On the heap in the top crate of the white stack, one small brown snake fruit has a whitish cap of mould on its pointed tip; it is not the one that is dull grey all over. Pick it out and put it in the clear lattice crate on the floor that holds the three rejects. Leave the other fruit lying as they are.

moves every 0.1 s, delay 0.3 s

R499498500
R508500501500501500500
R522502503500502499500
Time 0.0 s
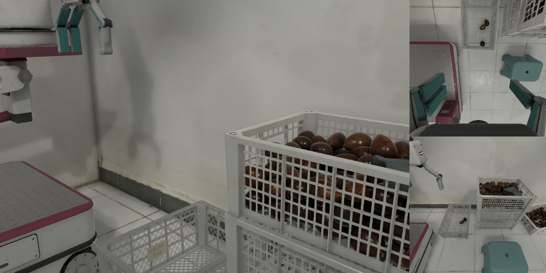C515 R447507422500600499572499431120e414377465

R537505505500503498500
R547506506499504498500
R553507507499505498500
R554507507499505497500
R554507507499505497500
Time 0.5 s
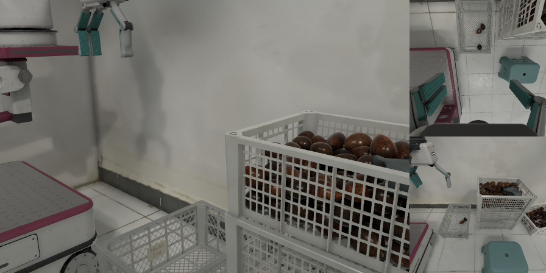C515 R458509423502600499570498428120e418379466

R555507507500505497500
R555507507500505497500
R553507506499505497500
R553507506499505497500
R554507507499505497500
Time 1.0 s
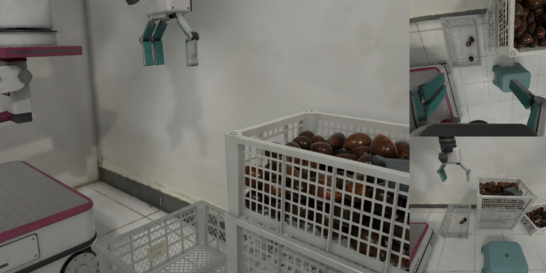C515 R488514428505600498562495422120e435390468

R554507507499505497500
R554507506499505497500
R554507506499505497500
R555507507499505496500
R552506506499504496500
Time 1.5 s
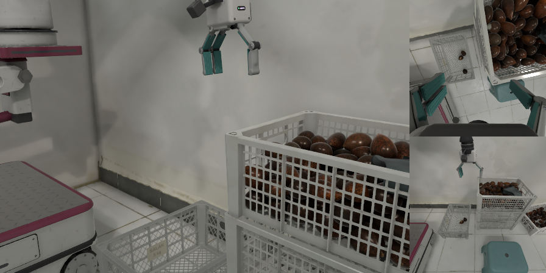C515 R518519432509600496554492416120e451405472

R548506505499504497500
R540505504499504497500
R531503503
R519500501500502498500
R507500501500501499500
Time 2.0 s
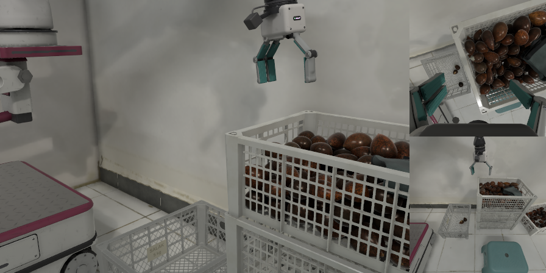C515 R546524436513599494547489412120e464428475

hold
R499497499
hold
hold
hold
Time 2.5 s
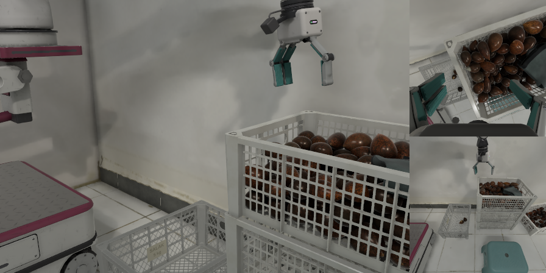C515 R553525437514599494545488411120e467441476

R499496500
hold
R499496500
hold
hold
R498499499502504499486
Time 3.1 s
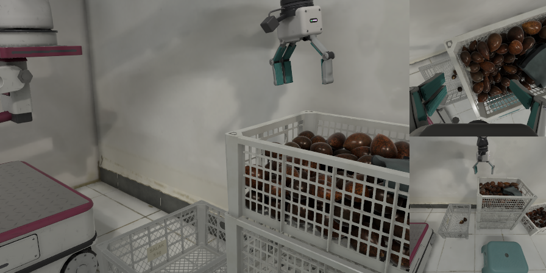C515 R553524436514599494545488411120e467440476

R497501497505508498472
R496502496507511497500
R496502496509514497467
R496502495509515496500
R495503494509516496483
R495502495510516496500
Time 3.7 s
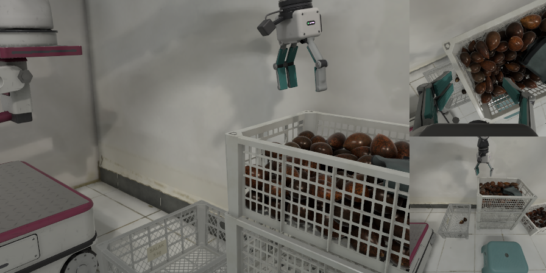C515 R552525435516599499535493407092e466440473

R495502495510516497482
R496502495510516497500
R496503495509515496500
R495503494509515496500
R495502495510515496500
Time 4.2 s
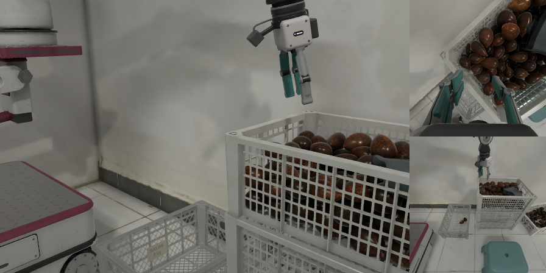C515 R550528433524597510505509401052e463440467

R497502496509514497500
R497501495507513497500
R497501497506510497500
R497499497504506498500
R499498499502503499500
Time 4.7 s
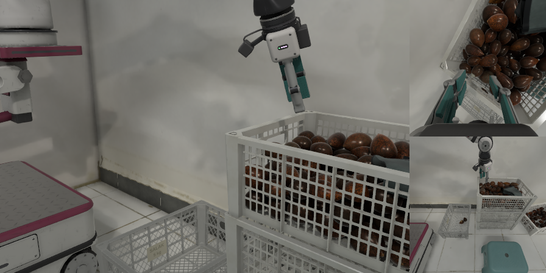C515 R548530430534592519479527406049e459438460

R499498500
hold
hold
R503508503501500500494
R507519505
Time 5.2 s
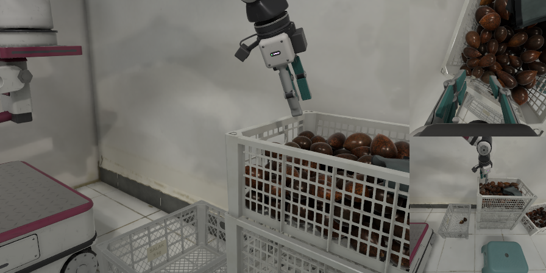C515 R547531429539590521469534411049e457437458

R509527507501500500500
R510525507501500500500
R508522507
R506516506
R505511504
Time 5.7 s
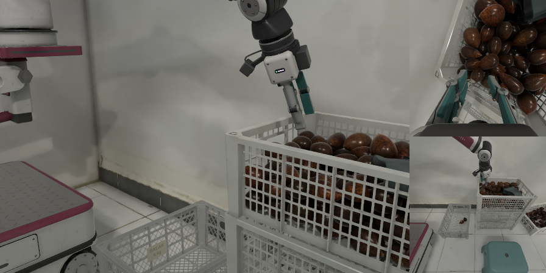C515 R551540431538590522469535411043e459446459

R504510503
R504508502
R503507502
hold
R500499500
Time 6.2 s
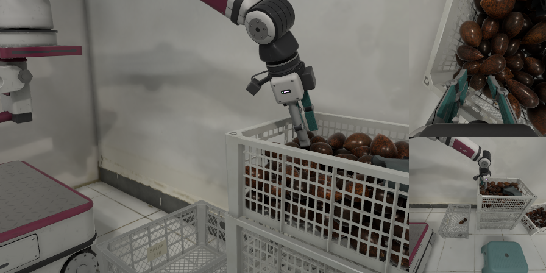C515 R554549433538590523469535412043e461459461

hold
hold
R499498500500500500488
hold
hold
hold
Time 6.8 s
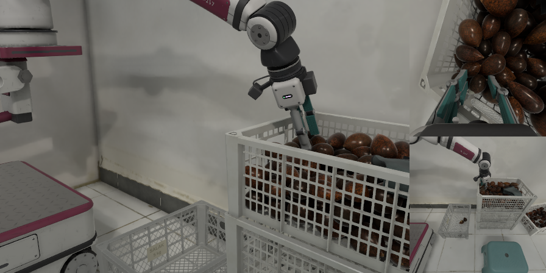C515 R555551434538590522469535412043e461463462

hold
R499498500500500499495
hold
hold
R500491498
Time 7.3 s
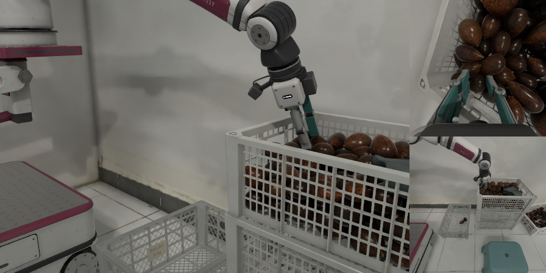C515 R555551434538590522469535412035e461463462

R500484497
R499479496
R498477497
R497467495
R494456495
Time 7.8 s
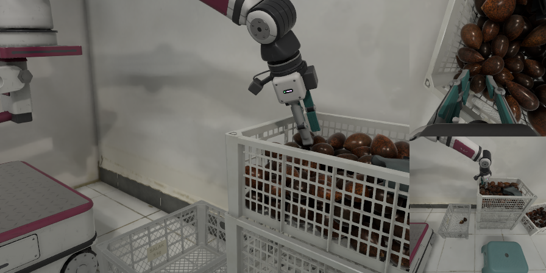C515 R555547433539589522469535412035e461461461

R490448497500500501500
R485451503500500502500
R477466514500502503500
R470482526499504504500
R464493534498504505500
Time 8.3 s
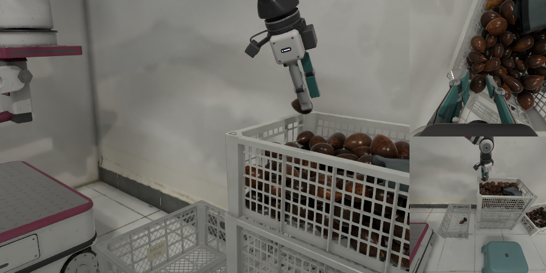C515 R552527431538590522469535412035e459442460

R462497536499504506500
R461505539499505506500
R462513538498506507500
R466524534498506507500
R470534529498506507500
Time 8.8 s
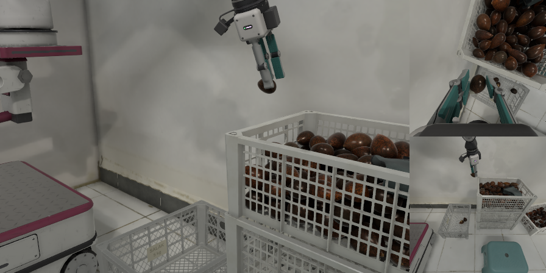C515 R534521447533593517460530414035e453412468

R477542522498506507500
R483547516498506507500
R487550513499506506500
R489550511498506506500
R489551510498506506500
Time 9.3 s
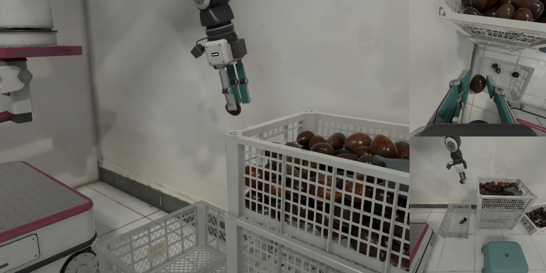C515 R519539462523597510447521418035e456408477

R489550510498506505500
R489551510498506505500
R489551511498505505500
R490550510498505506500
R490551510498506506500e513551524
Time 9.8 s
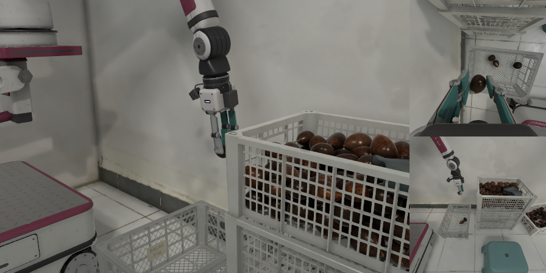C515 R513568468513599505436512424035e467428483

R490550509498505504500
R491551509498504503500
R493549507498503503500
R494546506499503502500
R496539504
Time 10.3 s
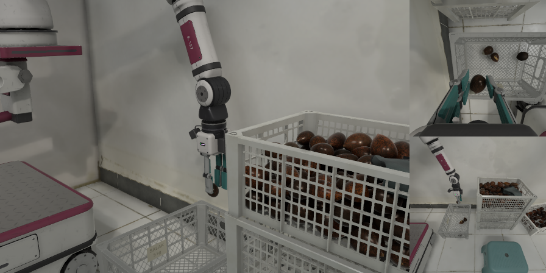C515 R508597473503600501428503430035e473454494

R497531502
R498518501
hold
R501498500
hold
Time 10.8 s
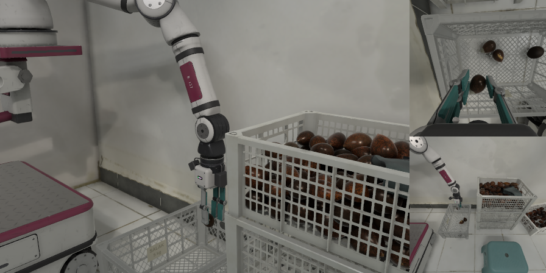C515 R505620476500600500426500433035e471479498

hold
R500500500
R500506500e501508499
R499513500e501515498
R499520500e500521497
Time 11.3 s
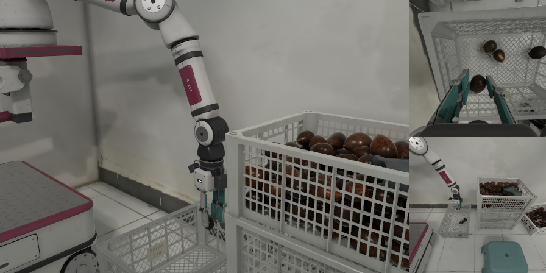C515 R506621476500600500426500433035e470481498

R500524500e499526497
R499524500e499526498
R500517500e500519498
R501513500e501515498
R500517500e500519498
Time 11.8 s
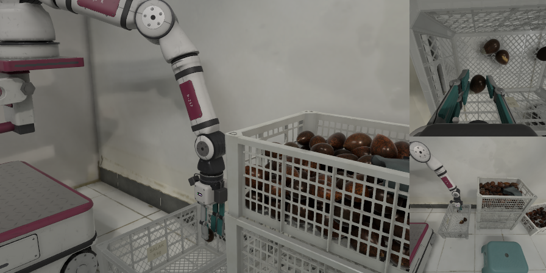C515 R505632476500600500426500433035e470491497

R500517500e500519499
R500517499e500519499
R500518499e499521498
R499518500e499520498
R500516500e499518498
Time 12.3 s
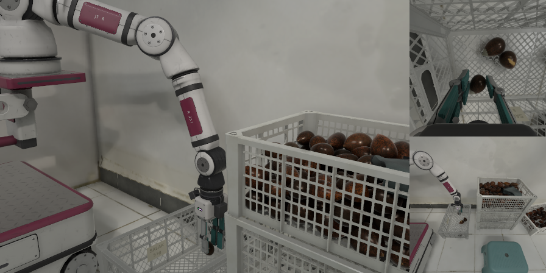C515 R506642476500600500426500433035e470501496

R500513500e500515498
R500507500e501509498
Re501503499
hold
hold
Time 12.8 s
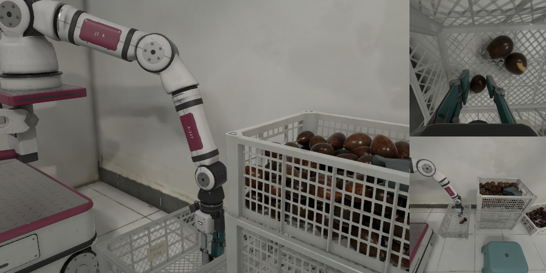C515 R505652475500600500426500433035e470511495

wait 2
R500499500
R500501500
R500503500
R499503500
R499503500
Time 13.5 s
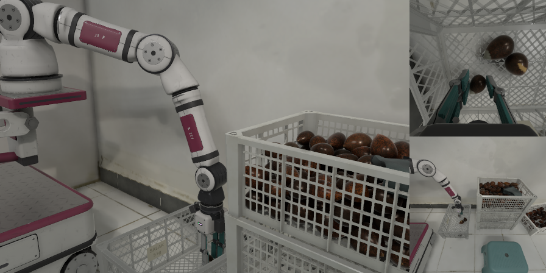C515 R506652475500600500426500433035e470512495

R500502500
R500498500
hold
hold
hold
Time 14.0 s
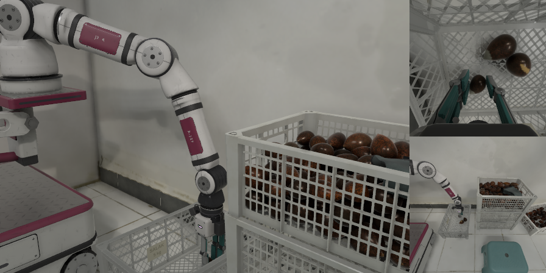C515 R505654475500600500426500433035e470514495

hold
hold
R500498500500500500517
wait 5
R500497500500500500506
R500493500
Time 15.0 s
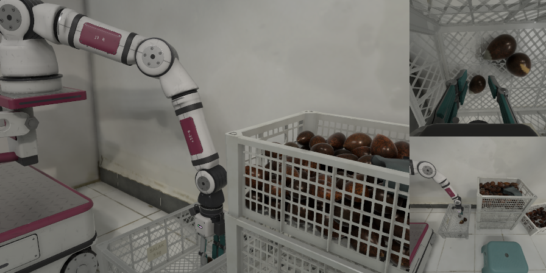C515 R505654475500600500426500433051e470514495

R500486500
R500473500
R500461500500500500512
R501451500
R500446500500500500522
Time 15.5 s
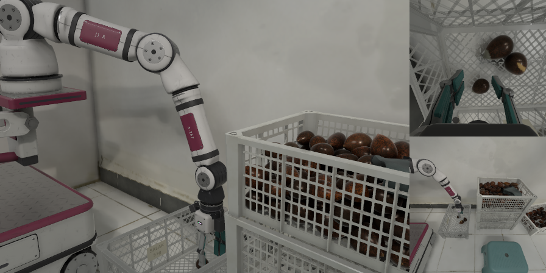C515 R505650475500600500426500433058e471511495

R499444500
R500443500500500501529
R500449501
R500455500500500501519
R499467499
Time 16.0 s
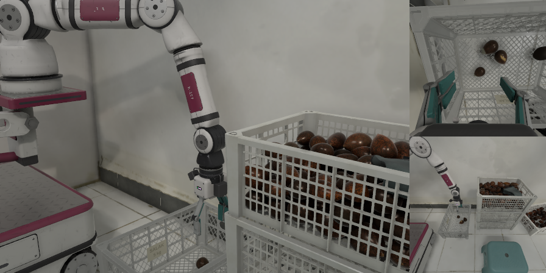C515 R505623475501600500426501433093e473484494

R500478500
R499489501
hold
R500498500
hold
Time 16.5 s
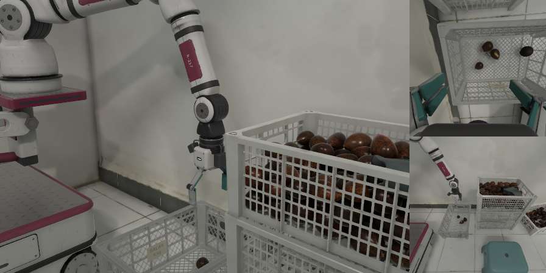C515 R506605476500600500426500433120e472466497

hold
hold
hold
hold
hold
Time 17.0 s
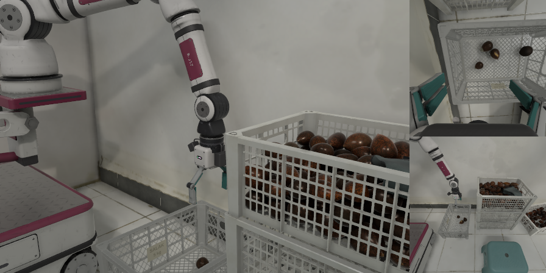C515 R506605476500600500426500433120e471465497

R500498500
hold
hold
hold
hold
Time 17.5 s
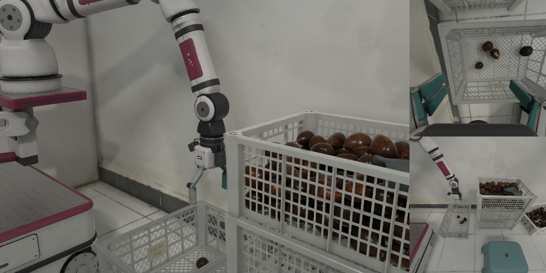C515 R506605476500600500426500433120e471465497

done
